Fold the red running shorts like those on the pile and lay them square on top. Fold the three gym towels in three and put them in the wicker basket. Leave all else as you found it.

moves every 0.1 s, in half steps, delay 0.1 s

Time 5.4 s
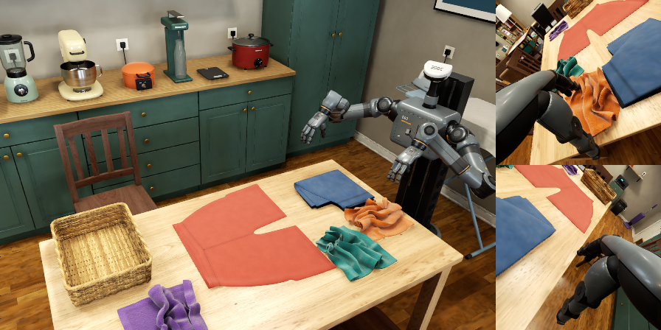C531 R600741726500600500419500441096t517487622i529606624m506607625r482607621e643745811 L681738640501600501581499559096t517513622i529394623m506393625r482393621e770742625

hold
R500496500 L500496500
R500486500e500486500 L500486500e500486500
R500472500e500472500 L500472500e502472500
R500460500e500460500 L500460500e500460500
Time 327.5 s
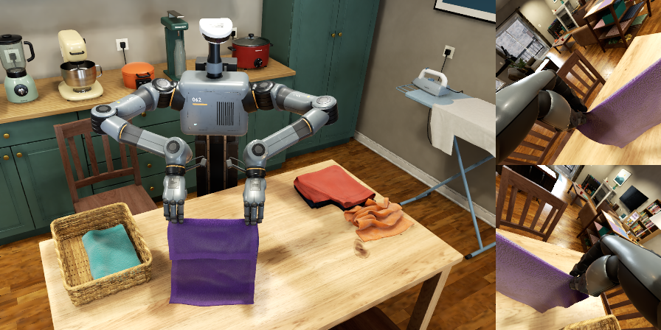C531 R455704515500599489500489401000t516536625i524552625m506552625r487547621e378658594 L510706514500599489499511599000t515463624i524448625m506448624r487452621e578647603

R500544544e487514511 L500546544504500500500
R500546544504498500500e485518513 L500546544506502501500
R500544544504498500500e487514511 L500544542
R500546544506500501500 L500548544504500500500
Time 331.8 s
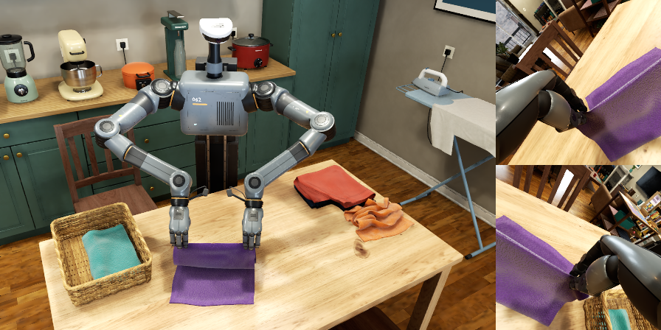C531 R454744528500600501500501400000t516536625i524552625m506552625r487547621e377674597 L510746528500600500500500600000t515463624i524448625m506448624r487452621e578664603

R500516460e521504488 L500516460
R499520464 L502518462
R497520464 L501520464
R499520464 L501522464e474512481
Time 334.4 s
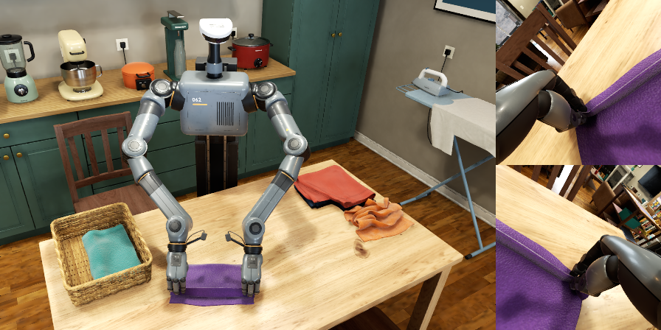C531 R455772502500600500500500400000t516536625i524552625m506553625r487548621e402689592 L510774502500600500500500600000t515463624i524448625m506448624r487452621e555683593

R500496496t500477499i503527499m500521500r497528500e503490494 L500496496t501524500i503472500m500479500r498474500
R500496496t500473500i503528499m500517500 L500496496t501527501i502477499m500483501
R500496496t500485500i501512499m500513500r499509499 L498496496t500515500m500488500r499491498
R500496496t500496500 L498496496t500504500i500497499
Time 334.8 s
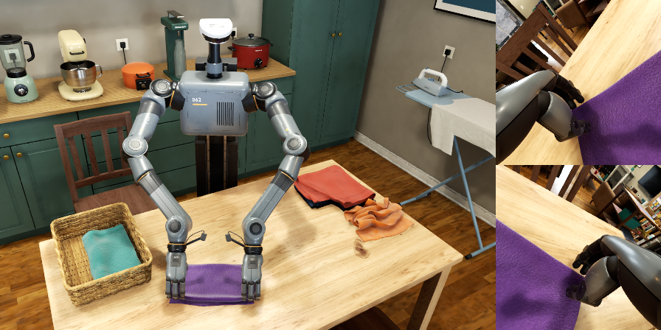C531 R454772501500600500500500400041t517518624i526578625m506573625r485577621e402687591 L510774501500600500500500600041t517482624i526423626m506426624r485424622e554683593

R500496496i500498500 L498496496
R500496496m500501500 L500496496r500499500
R500496496 L500496496e496490496
R500496496 L500496496
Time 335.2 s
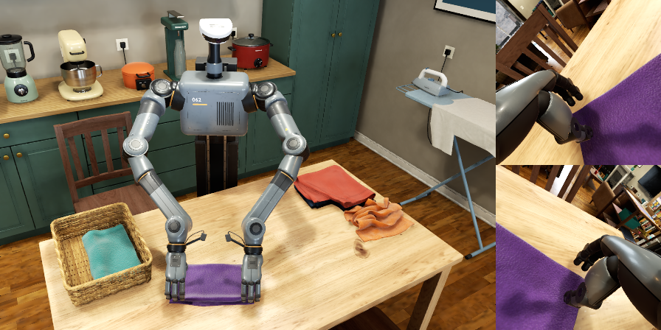C531 R454771500500600500500500400050t517513624i527580625m506580625r484580621e403687591 L510773500500600500500500600050t517487624i527420625m506420624r484420621e554682592

R500496496 L498496496
R500496496 L498496496
R502496496
R500496496 L500496496
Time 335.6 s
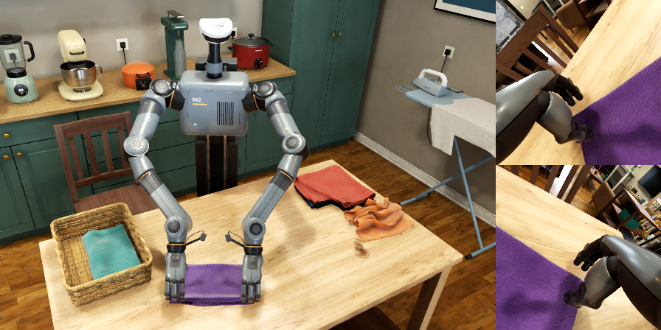C531 R454770499500600500500500400050t517514624i527580625m506580625r484580621e403687591 L510772499500600500500500600050t517486624i527420625m506420624r484420621e553681592

R500496496 L500496496
R498496496 L500496496
R500496496 L498496496
R500496496 L498496496
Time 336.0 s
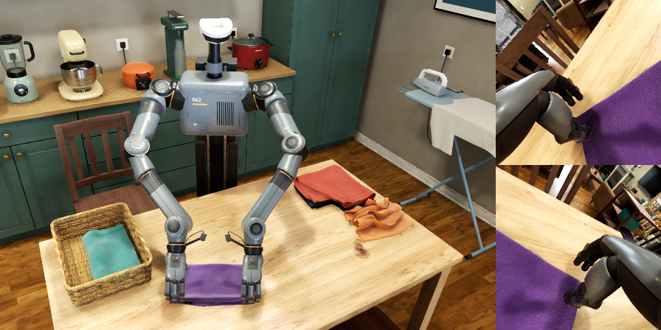C531 R455769498500600500500500400050t517514624i527580625m506580625r484580621e404686590 L510771498500600500500500600050t517486624i527420625m506420624r484420621e552681591

R500496496 L500496496
hold
hold
R500500500
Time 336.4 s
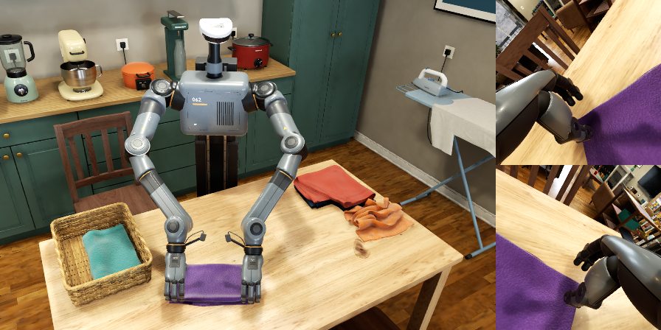C531 R455769497500600500500500400050t517514624i527580625m506580625r484580621e405686590 L510771497500600500500500600050t517486624i527420625m506420624r484420621e552681591

hold
R500500502t500503500i500497500m500497500r500498500 L500500502t500497500i500503500m500502500r500502500
R503502510t500507499i500496499m500498499 L499502510t500495499i500502500m500501500
R504504520t500502500i500498500m500498500 L498504520t501486498i499507499m500503499r500502500
R506504525m500499500 L498504524t500498500i500502500m500501500
R508504525 L500502524t500503500i500500501
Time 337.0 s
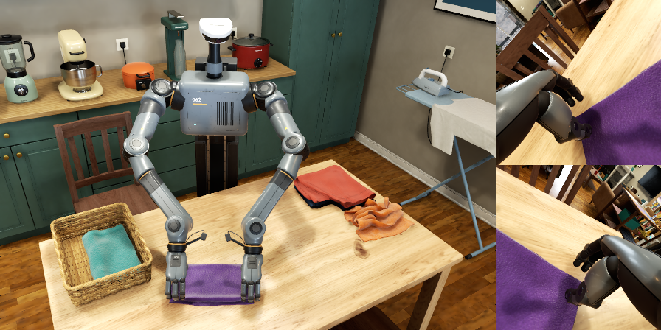C531 R455769499500600500500500400043t517518623i526577625m506578624r485578621e403686591 L510771499500600500500500600042t517480623i526423624m506422624r485422621e554681592

R508504525 L500504524t499507501i500498501m500500501
R506506523 L498506524i500499500
R503504514 L499502514
hold
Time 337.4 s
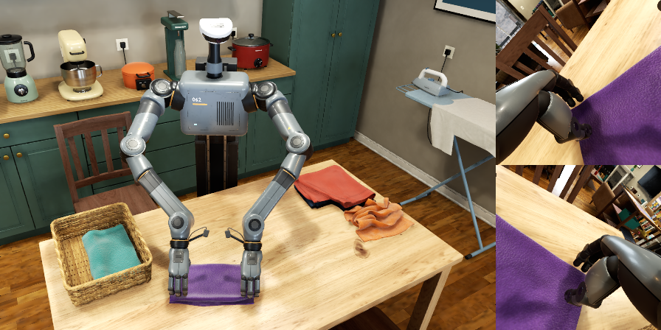C531 R457770505500600500500500400045t517516624i526578625m506578625r485578621e400687592 L510772505500600500500500600044t517484624i526423625m506422625r485422621e558681594

L500500500
hold
hold
R502504502 L500504502
R502510502 L500510502
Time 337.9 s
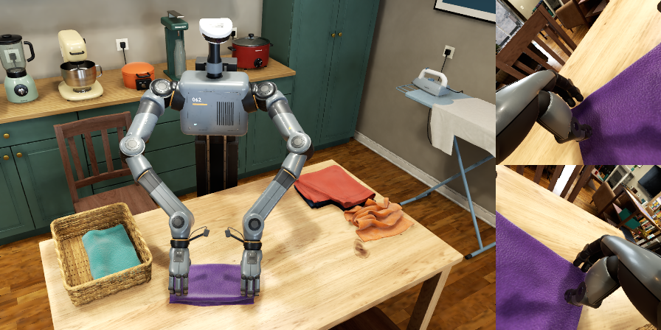C531 R457770505500600500500500400045t517516624i526578625m506577625r485578621e399688592 L510772505500600500500500600045t517484624i526423625m506422625r485422621e558681594

R500516502 L500516502
R498520502 L500520502
R500524502 L500524502
R500522502 L502522502
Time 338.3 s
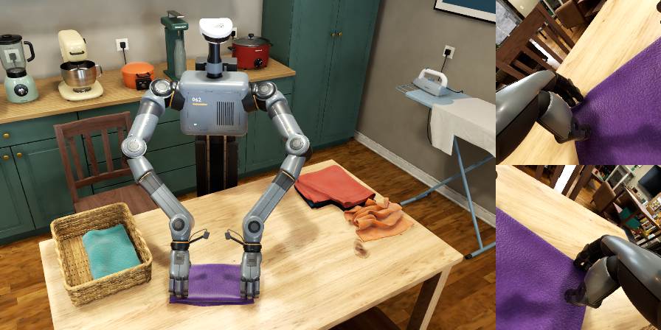C531 R457774506500600500500500400045t517516624i526578625m506577625r485578621e401689593 L510776505500600500500500600045t517484624i526423625m506422625r485422621e557683594

R500516500 L500518502
R500514500 L502516500
L502510500
Ri500499500 Lt501500500
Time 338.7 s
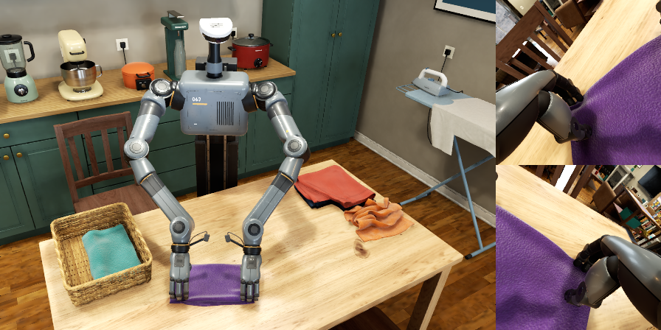C531 R457776506500600499500499400045t517516624i526578625m506577625r485578621e403691593 L510778506500600500500500600045t516484624i526423625m506422625r485422621e555686595

Ri500499499
R500510500 Lt501500500
Lm500501500
R500508502 L502508500
R498508502
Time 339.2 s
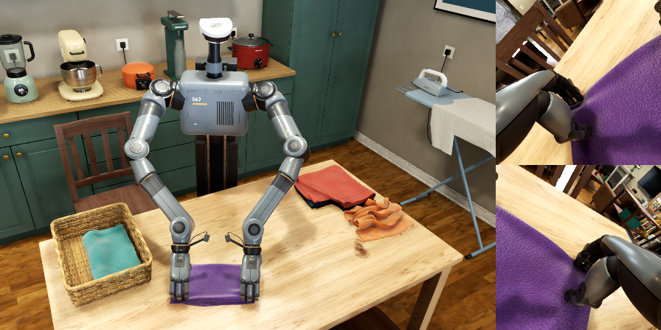C531 R457777505500600499500499400045t517516624i526577624m506577625r485578621e403691593 L510778506500600500500500600045t517484623i526423625m506422625r485422621e555686595

Ri500500501
L500506500
L500498500
L502490500e507486495
L502486500
